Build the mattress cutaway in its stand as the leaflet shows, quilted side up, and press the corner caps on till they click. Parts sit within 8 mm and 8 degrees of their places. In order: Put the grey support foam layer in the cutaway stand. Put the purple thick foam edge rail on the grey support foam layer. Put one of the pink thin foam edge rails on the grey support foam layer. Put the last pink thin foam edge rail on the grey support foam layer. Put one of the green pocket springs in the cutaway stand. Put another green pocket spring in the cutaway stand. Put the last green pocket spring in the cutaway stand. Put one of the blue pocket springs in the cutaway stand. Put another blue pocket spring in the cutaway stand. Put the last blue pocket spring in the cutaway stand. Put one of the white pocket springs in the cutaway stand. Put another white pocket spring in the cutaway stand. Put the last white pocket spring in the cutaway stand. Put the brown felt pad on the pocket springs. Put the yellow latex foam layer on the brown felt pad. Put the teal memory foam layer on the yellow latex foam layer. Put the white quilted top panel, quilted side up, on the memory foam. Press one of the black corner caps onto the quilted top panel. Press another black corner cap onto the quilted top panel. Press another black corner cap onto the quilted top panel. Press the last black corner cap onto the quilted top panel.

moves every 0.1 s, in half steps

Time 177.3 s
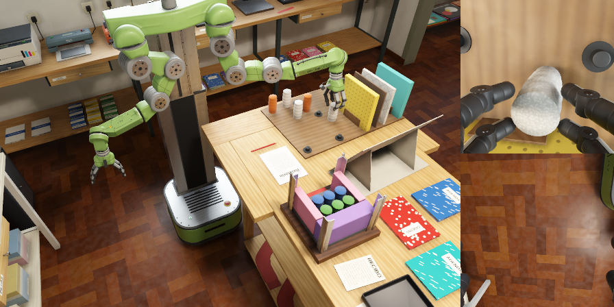C545 R331819536488599492591514539126t518426647i518574647m482574647r482426647e401740582 L618780606507599484461517591038t519527646i518473647m482473647r482527646e537730615

Lt500496500i500505500m500505500r500495500
Lt500496500i500505500m500505500r500495500
Lt500496500i500505500m500505500r500495500
Lt500496500i500505500m500505500r500495500
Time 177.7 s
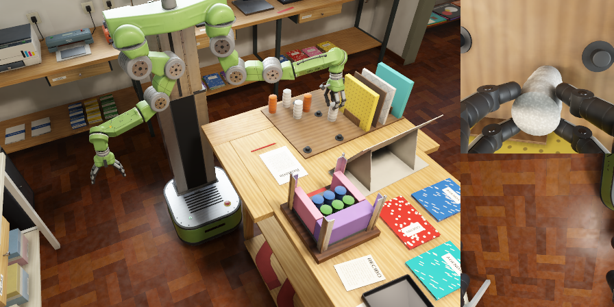C545 R331819536488599492591514539126t518426647i518574647m482574647r482426647e401740582 L618780606507599484461517591029t519523646i518478647m482478647r482522647e537730615

Lt500496500i500500499m500505500r500501500
Lt500499500i500503499m500503499r500497499
Lt500496498i500509497m500507497r500491497
Lt500493497i500514496m500512495r500485495
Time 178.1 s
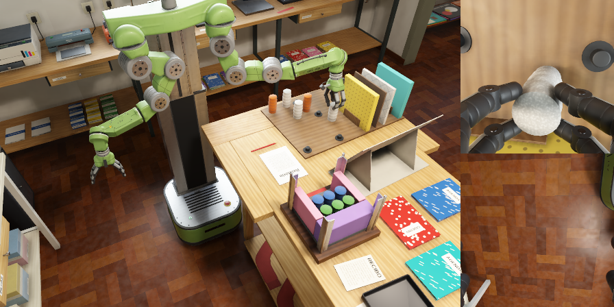C545 R331819536488599492591514539126t518426647i518574647m482574647r482426647e401740582 L618780606507599484461517591027t519522646i518479646m482480646r482522647e537730615

Lt500491497i500514496m500513496r500485495
L497496499m500512496
L496486501i500512496
L496476498497500499500
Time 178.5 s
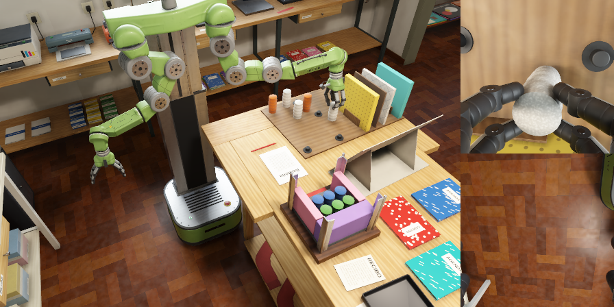C545 R331819536488599492591514539126t518426647i518574647m482574647r482426647e401740582 L618779606507598484461517591024t519521646i518480646m482481646r482521646e537729615

L493470486
L487468470498500501500
L479468444
L473466422498500501500
